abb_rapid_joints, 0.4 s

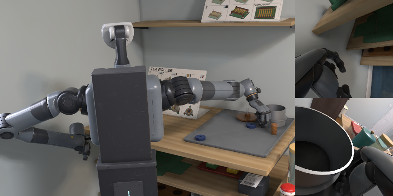R joints 47 69 -58 48 67 -101 138, 459 -691 824, 0 0 -100, -87 -49 0, 13, tips 17 30 123, 25 61 124, 6 58 124, -13 40 66. L joints -5 76 -48 131 -2 -54 85, 401 258 723, 0 0 -100, -100 -9 0, 16, tips 18 -24 107, 26 -69 109, 6 -44 75, -13 -40 67. Torso joints 596. Base. Camera -1278 -102 1530, 96 1 -29, -1 -100 -7
T_ROB_R: MoveAbsJ [46.5,69.2,-58.0,48.0,66.5,-101.4,137.8], vmax, fine, tool0;
T_ROB_R: g_MoveTo 13.2;
T_ROB_R: Set_thumb [17.0,29.7,123.1];
T_ROB_R: Set_index [24.7,60.7,124.5];
T_ROB_R: Set_middle [5.6,58.0,124.0];
T_ROB_R: Set_ring [-13.1,40.0,65.9];
T_ROB_L: MoveAbsJ [-5.5,75.8,-48.4,131.4,-2.1,-53.8,84.9], vmax, fine, tool0;
T_ROB_L: g_MoveTo 15.9;
T_ROB_L: Set_thumb [17.5,-24.0,107.4];
T_ROB_L: Set_index [26.0,-68.8,109.0];
T_ROB_L: Set_middle [5.6,-43.9,74.9];
T_ROB_L: Set_ring [-13.1,-40.4,66.6];
Set_torso [596.2];
Set_base [0.0,0.0,0.0];

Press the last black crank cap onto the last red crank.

T_ROB_R: MoveAbsJ [46.6,69.2,-58.0,48.0,66.5,-101.4,137.7], vmax, fine, tool0;
T_ROB_R: g_MoveTo 0.0;
T_ROB_R: Set_thumb [18.0,43.7,119.1];
T_ROB_R: Set_index [23.8,53.6,122.1];
T_ROB_R: Set_middle [5.6,52.9,121.3];
T_ROB_R: Set_ring [-13.1,40.1,61.2];
T_ROB_L: g_MoveTo 16.1;
T_ROB_L: Set_thumb [17.6,-23.8,107.4];
T_ROB_L: Set_index [26.3,-68.1,109.0];
T_ROB_L: Set_middle [5.6,-44.0,74.2];
T_ROB_L: Set_ring [-13.1,-40.4,66.7];
